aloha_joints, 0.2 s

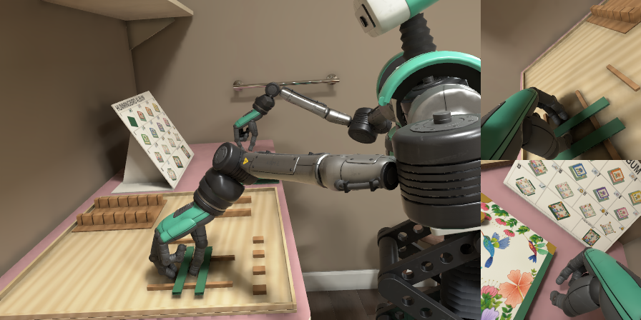R joints 48 50 -9 92 57 -80 -4, 610 -385 59, -1 -1 -100, 97 23 -1, 4, tips 16 33 124, 16 60 125, 6 44 75, -10 40 66, -22 39 59. L joints 85 90 -81 127 48 -61 65, 502 357 22, 4 1 -100, -96 -27 -4, 23, tips 15 -28 124, 23 -66 125, 6 -66 126, -10 -40 67, -21 -39 60. Torso joints 143. Base. Camera 183 928 385, 31 -91 -26, -95 -31 -7
[1.489, 1.570, -1.406, 2.210, 0.845, -1.060, 1.133, 0.24, 0.015, -0.028, 0.124, 0.023, -0.066, 0.125, 0.006, -0.066, 0.126, -0.010, -0.040, 0.067, -0.021, -0.039, 0.060, 0.832, 0.874, -0.160, 1.609, 0.989, -1.400, -0.078, 0.04, 0.016, 0.033, 0.124, 0.016, 0.060, 0.125, 0.006, 0.044, 0.075, -0.010, 0.040, 0.066, -0.022, 0.039, 0.059, 0.143, 0.000, 0.000, 0.000]

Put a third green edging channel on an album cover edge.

[1.490, 1.570, -1.404, 2.214, 0.845, -1.065, 1.135, 0.24, 0.015, -0.028, 0.125, 0.023, -0.066, 0.125, 0.006, -0.066, 0.126, -0.011, -0.040, 0.066, -0.021, -0.039, 0.060, 0.834, 0.874, -0.161, 1.609, 0.989, -1.401, -0.078, 0.05, 0.015, 0.033, 0.124, 0.015, 0.061, 0.125, 0.006, 0.044, 0.075, -0.010, 0.040, 0.066, -0.021, 0.039, 0.059, 0.143, 0.000, 0.000, 0.000]
